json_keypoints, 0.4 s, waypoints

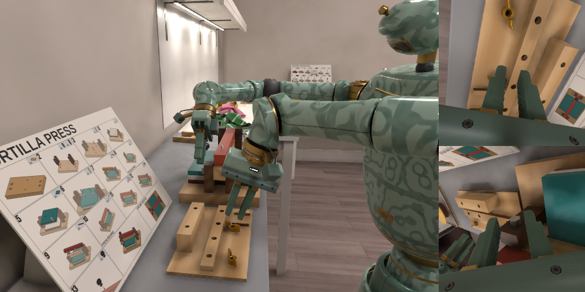R 652 -145 118, 20 61 -77, -24 -73 -64, 30. L 609 117 87, 31 -9 -95, 91 -24 32, 16. Base. Camera 743 675 397, -17 -94 -29, -98 18 -1
{"right": {"points": [627.6, -218.2, 209.6, 657.7, -126.7, 133.7, 645.7, -163.5, 101.4]}, "left": {"points": [572.4, 128.2, 200.2, 625.8, 112.5, 92.4, 593.1, 121.2, 80.9]}, "base": [0.0, 0.0, 0.000]}

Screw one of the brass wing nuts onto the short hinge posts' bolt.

{"right": {"points": [627.7, -218.3, 209.7, 657.7, -126.7, 133.8, 645.7, -163.5, 101.4]}, "left": {"points": [626.2, 169.4, 192.7, 644.0, 171.2, 72.7, 608.6, 166.2, 72.7]}, "base": [0.2, 0.0, 0.000]}
